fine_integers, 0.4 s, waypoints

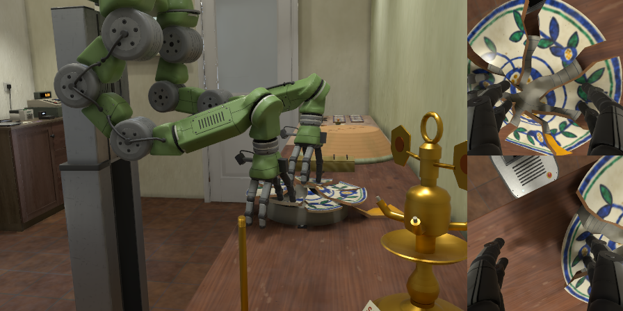R 383 -151 57, 6 13 -99, 45 88 14, 126, tips 19 -73 147, 18 73 146, -18 73 146, -18 -73 147. L 465 49 85, -9 -19 -98, 33 92 -21, 114, tips 18 66 147, 18 -64 147, -18 -65 147, -18 66 146. Base. Camera 456 -1171 392, -16 97 -19, 99 15 -3
38281,-15081,5744,7276,30164,2169,12610,1858,-7342,14699,1842,7347,14645,-1842,7295,14636,-1842,-7315,14667,46476,4947,8490,-5258,-30197,3205,11444,1802,6617,14675,1842,-6427,14699,-1842,-6467,14689,-1842,6607,14632,0,0,0

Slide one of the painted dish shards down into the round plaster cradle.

38590,-14620,5335,7147,30215,2034,12610,1856,-7331,14704,1842,7127,14736,-1842,7150,14707,-1842,-7263,14667,46469,4130,8135,-5035,-29853,3210,11293,1902,6417,14675,1842,-6461,14691,-1842,-6502,14680,-1842,6487,14644,1,5,-4
